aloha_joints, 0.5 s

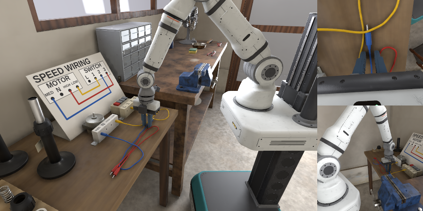R joints -3 40 116 1 24 118, 534 22 16, 1 0 -100, -90 43 -1, 18. Torso joints 505. Camera 479 738 514, 0 -87 -49, -100 0 0
[-0.045, 0.691, 2.020, 0.010, 0.423, 2.054, 0.17, 0.505]

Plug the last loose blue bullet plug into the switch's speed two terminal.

[0.006, 0.681, 2.061, 0.006, 0.392, 2.005, 0.17, 0.505]
